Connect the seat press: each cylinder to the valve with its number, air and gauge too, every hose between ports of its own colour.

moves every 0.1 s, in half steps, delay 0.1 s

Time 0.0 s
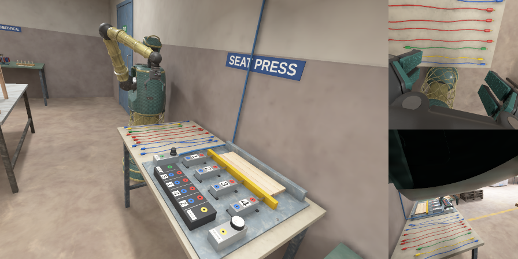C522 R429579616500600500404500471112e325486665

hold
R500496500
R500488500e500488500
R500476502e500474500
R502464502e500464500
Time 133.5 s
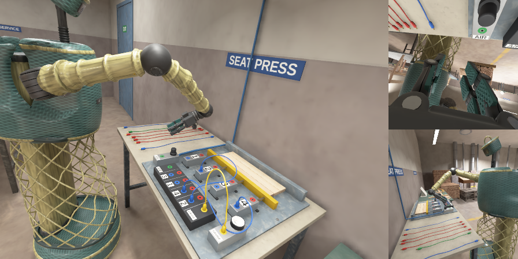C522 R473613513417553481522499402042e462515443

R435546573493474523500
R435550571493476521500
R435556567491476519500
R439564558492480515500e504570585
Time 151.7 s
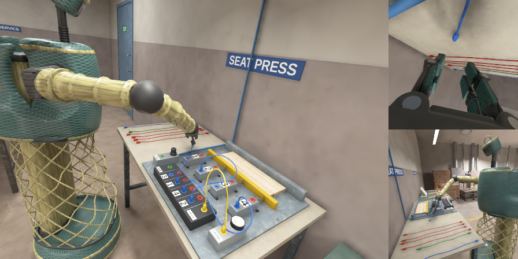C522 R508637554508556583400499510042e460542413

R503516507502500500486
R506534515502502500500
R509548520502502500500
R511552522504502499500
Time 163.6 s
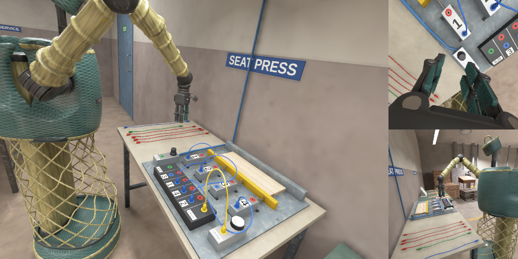C522 R486593514498600500458499409042e433467431

R448538551513472538500e560584491
R448540551511472538500e560586505
R451540547509472538500
R453542544507474535500
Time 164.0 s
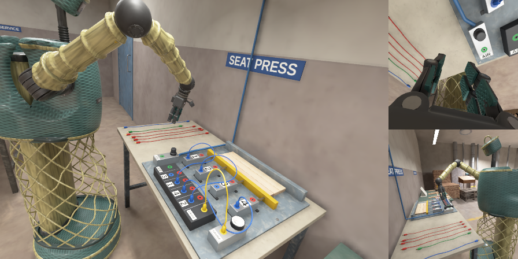C522 R474600524470595505479499402042e445484428

R455542542505474535500
R453542542503474537500
R453540544501474536500e546586555
R451544543498472538500e545590567
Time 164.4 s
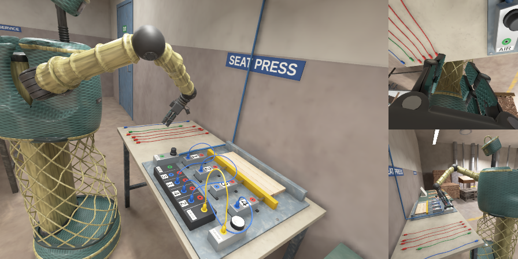C522 R464609534445583499499499400042e456501437

R451544543496472538500e539588579
R451544543495474536500e532586586
R451544545493474535500e525586591
R451544543491474533500e519584594
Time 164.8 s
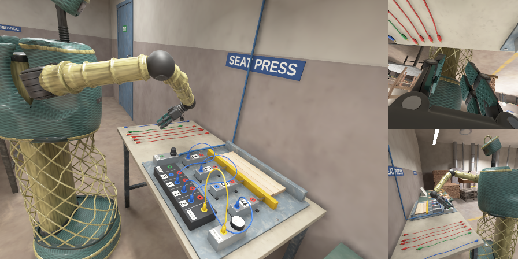C522 R453618543425564483521499402042e465520454

R449548543489474533500e512588599
R447552545487474532500e503590602
R445558544485476530500e496594598
R445560540486478524500e491592592
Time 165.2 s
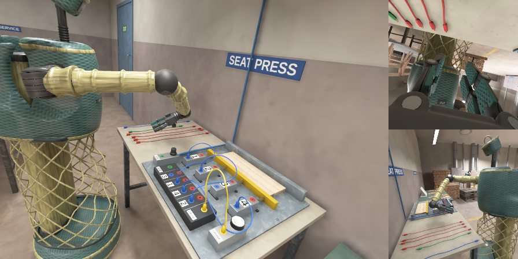C522 R442629553417541463540499409042e467540475

R455556530491484517500e487572571
R467544519495492509500e489548545
R483522508
R496506501500500500500
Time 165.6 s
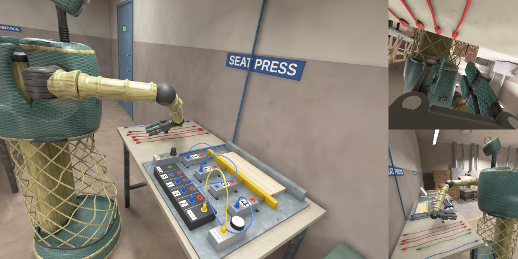C522 R432641560417526450552499414042e465556491

hold
hold
R489510494500500500486
R475524490
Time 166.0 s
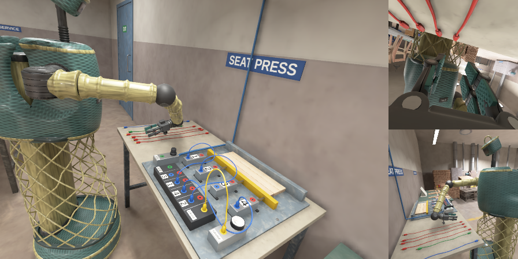C522 R432642560417526450552499414042e465557492

R466534487502500500500
R464538485
R464538485e501528492
R470532487500502502500
